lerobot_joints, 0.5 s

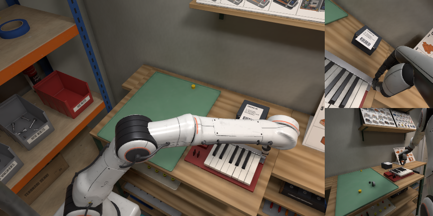R joints 53 32 76 17 61 -82, 565 -486 964, -2 0 -100, 100 -7 -2, 3, tips 22 48 176, 23 81 178, 9 64 89, -15 60 80, -31 60 72. Torso joints 443. Base. Camera -86 -450 1801, 58 38 -71, 47 -88 -9
{"j1.pos": 53.0, "j2.pos": 31.6, "j3.pos": 75.8, "j4.pos": 17.4, "j5.pos": 61.1, "j6.pos": -81.8, "grip.pos": 2, "thumb_x.pos": 21.8, "thumb_y.pos": 48.4, "thumb_z.pos": 176.4, "index_x.pos": 22.7, "index_y.pos": 81.5, "index_z.pos": 178.4, "middle_x.pos": 9.4, "middle_y.pos": 64.2, "middle_z.pos": 89.3, "ring_x.pos": -14.6, "ring_y.pos": 60.2, "ring_z.pos": 79.9, "little_x.pos": -31.3, "little_y.pos": 59.6, "little_z.pos": 72.3, "t1.pos": 443.1, "forward.pos": 0.0, "left.pos": 0.0, "turn_left.pos": 0.0}

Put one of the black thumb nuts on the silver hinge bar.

{"j1.pos": 53.0, "j2.pos": 31.6, "j3.pos": 76.9, "j4.pos": 18.4, "j5.pos": 59.6, "j6.pos": -82.4, "grip.pos": 0, "thumb_x.pos": 22.5, "thumb_y.pos": 58.2, "thumb_z.pos": 173.7, "index_x.pos": 24.6, "index_y.pos": 71.7, "index_z.pos": 175.4, "middle_x.pos": 9.3, "middle_y.pos": 64.2, "middle_z.pos": 89.2, "ring_x.pos": -14.9, "ring_y.pos": 60.6, "ring_z.pos": 79.8, "little_x.pos": -30.8, "little_y.pos": 59.5, "little_z.pos": 72.3, "t1.pos": 443.1, "forward.pos": -0.1, "left.pos": -0.1, "turn_left.pos": 0.0}
